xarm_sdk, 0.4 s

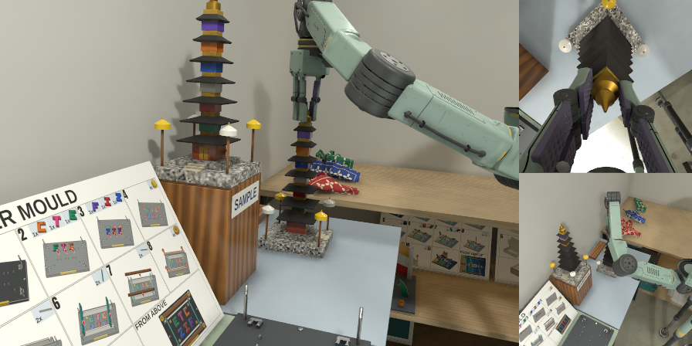R 716 -37 332, 0 0 -100, -52 -85 0, 25. Base. Camera 300 1048 427, 43 -88 -21, -89 -45 5
arm.set_servo_cartesian([716.1, -36.7, 332.4, -179.9, 0.1, -31.4])
arm.set_gripper_position(177)
base.move(0.0, 0.0, 0.0)

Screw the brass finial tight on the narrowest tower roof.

arm.set_servo_cartesian([716.1, -35.8, 332.4, -179.9, 0.0, -31.9])
arm.set_gripper_position(277)
base.move(0.1, 0.1, 0.0)
